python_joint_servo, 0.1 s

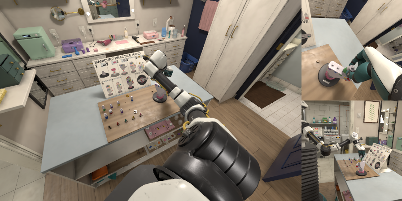R joints 22 50 89 11 -102 72, 424 -614 201, -1 0 -100, 12 -99 0, 6, tips 16 31 124, 16 59 126, 7 45 62, -10 43 56, -22 42 50. Torso joints 375. Base. Head -48 46. Camera 55 -66 677, 45 -51 -73, -74 -67 1
arm.servo_j([0.384, 0.865, 1.560, 0.200, -1.781, 1.250])
arm.gripper.move(0.006)
arm.move_thumb(0.016, 0.031, 0.124)
arm.move_index(0.016, 0.059, 0.126)
arm.move_middle(0.007, 0.045, 0.062)
arm.move_ring(-0.010, 0.043, 0.056)
arm.move_little(-0.022, 0.042, 0.050)
torso.move(0.375)
base.move(0.000, 0.000, 0.000)
head.move(-0.836, 0.799)

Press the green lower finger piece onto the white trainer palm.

arm.gripper.move(0.000)
arm.move_thumb(0.017, 0.044, 0.121)
arm.move_index(0.018, 0.046, 0.121)
arm.move_middle(0.007, 0.045, 0.063)
arm.move_little(-0.022, 0.042, 0.051)
head.move(-0.833, 0.799)
